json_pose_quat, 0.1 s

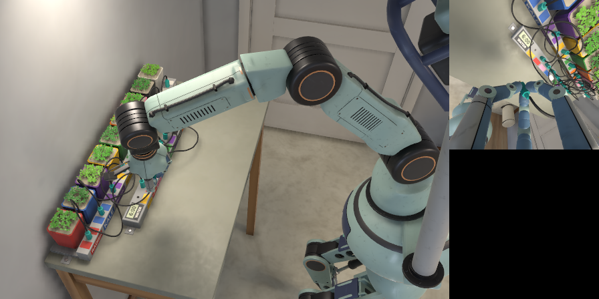R 548 165 1029, 7 -26 -96, 27 -92 27, 8, tips 0 -13 145, 10 6 145, -10 6 145. Base. Camera 214 810 1909, 16 -65 -74, -97 -23 0
{"arm": {"position": [0.548, 0.165, 1.029], "rotation": [0.136, 0.980, 0.143, 0.016], "gripper": 0.008, "thumb": [0.000, -0.013, 0.145], "index": [0.010, 0.006, 0.145], "middle": [-0.010, 0.006, 0.145]}, "base": [0.000, 0.000, 0.000]}

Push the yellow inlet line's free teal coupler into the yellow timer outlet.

{"arm": {"position": [0.596, 0.146, 1.003], "rotation": [0.213, 0.965, 0.149, 0.029], "gripper": 0.017, "thumb": [0.000, 0.008, 0.132], "index": [-0.019, -0.009, 0.122], "middle": [0.019, -0.009, 0.123]}}
